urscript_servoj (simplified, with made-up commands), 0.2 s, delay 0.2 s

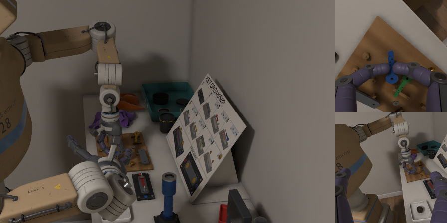R joints 78 51 -67 83 -56 70 154, 384 -161 1132, -29 95 -7, 91 26 -33, 126, tips 0 -74 146, 0 74 147. L joints 99 34 -112 116 -71 -3 137, 337 243 852, 0 0 -100, -83 55 0, 3, tips 0 10 130, 0 -9 131. Torso joints 489. Base. Camera 587 -1134 1716, -4 90 -44, 100 6 3
right: servoj([1.3578, 0.8858, -1.1641, 1.4432, -0.9814, 1.2233, 2.6815])
right: rq_move(0)
right: set_thumb([0.000, -0.074, 0.146])
right: set_index([0.000, 0.074, 0.147])
left: servoj([1.7229, 0.6014, -1.9570, 2.0324, -1.2461, -0.0451, 2.3903])
left: rq_move(249)
left: set_thumb([0.000, 0.010, 0.130])
left: set_index([0.000, -0.009, 0.131])
set_torso([0.489])
set_base([0.000, 0.000, 0.0000])

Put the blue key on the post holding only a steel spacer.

right: servoj([1.3580, 0.8849, -1.1667, 1.4413, -0.9810, 1.2240, 2.6795])
left: servoj([1.8178, 0.4631, -2.0244, 1.9110, -1.1791, 0.0699, 1.9154])
left: rq_move(255)
left: set_thumb([0.000, 0.007, 0.129])
left: set_index([0.000, -0.006, 0.128])
set_base([0.000, 0.000, -0.0001])
